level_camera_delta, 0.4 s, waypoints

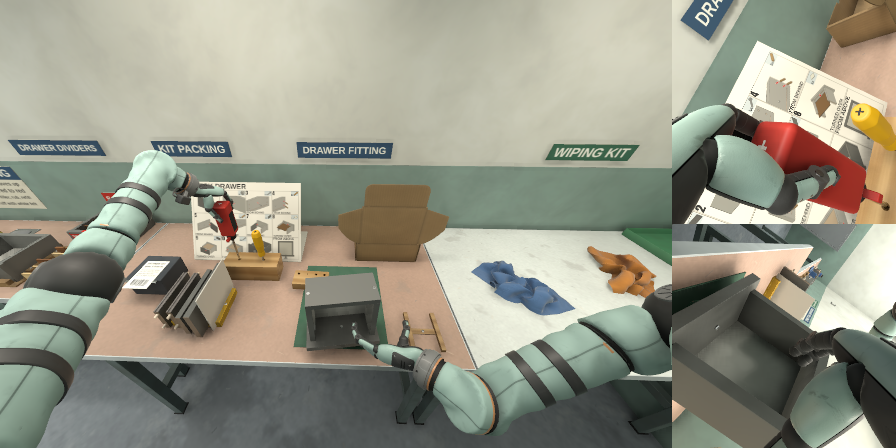R 99 486 275, -10 26 96, -99 0 -10, 81, tips 12 -18 99, 18 97 99, 3 98 101. L -346 375 567, 0 100 5, -58 4 -81, 27, tips 37 -19 102, 15 -62 105, 3 -55 104. Base. Camera 631, 0 59 81, 100 0 0

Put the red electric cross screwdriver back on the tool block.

R500504500499500500499t500500500i500500500m500500500 L500500500500499499485t490460481i501532487m501509495 B500500500
